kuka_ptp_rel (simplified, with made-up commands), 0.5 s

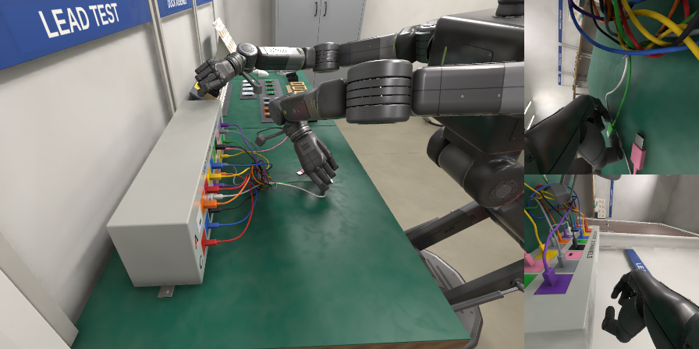R joints 79 37 -64 64 135 -34 -119, 731 -150 184, 83 31 -47, -13 92 37, 6, tips 17 32 106, 18 62 108, 6 43 74, -10 40 66, -21 39 59. L joints 96 -2 -115 70 113 -114 148, 389 45 2, -57 0 -82, 0 -100 0, 14, tips 17 -26 106, 17 -67 107, 6 -43 74, -10 -40 66, -22 -39 60. Torso joints 222. Base. Camera 572 622 431, -2 -83 -56, -100 4 -2

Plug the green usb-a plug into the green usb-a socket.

R: GRIP(6.1)
L: PTP_REL {A1 -0.09, A2 -0.05, A3 -0.05, A4 -0.01, A5 -0.02, A6 0.08, A7 0.05}
L: GRIP(7.0)
L: SET_thumb({thumb_x 0.0, thumb_y -4.7, thumb_z -0.1})
L: SET_index({index_x 0.3, index_y 5.5, index_z 0.2})
